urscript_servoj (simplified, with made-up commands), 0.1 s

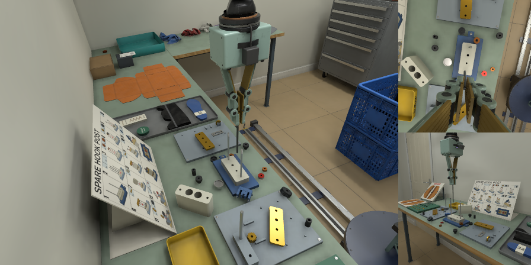R joints 25 32 99 1 49 63, 726 -315 264, 0 2 -100, -100 -2 0, 4. Torso joints 152. Base. Camera 998 182 647, -23 -76 -61, -93 35 -8
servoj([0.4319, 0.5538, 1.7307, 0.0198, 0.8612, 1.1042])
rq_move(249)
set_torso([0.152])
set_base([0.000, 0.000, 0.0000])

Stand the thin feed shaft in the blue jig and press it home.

servoj([0.4354, 0.6004, 1.7759, 0.0021, 0.7616, 1.1211])
rq_move(255)
